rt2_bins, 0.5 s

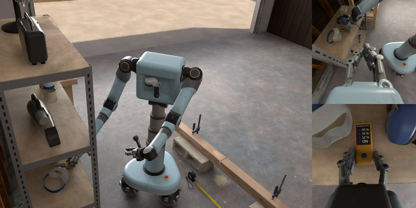R 491 -509 587, 45 -46 -76, -71 -70 0, 50. L 525 -60 863, -40 -75 -52, -84 53 -12, 0. Camera 1826 414 2093, -82 -20 -53, -27 96 6

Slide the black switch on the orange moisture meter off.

0 128 128 128 128 128 128 155 128 128 128 128 128 128 255
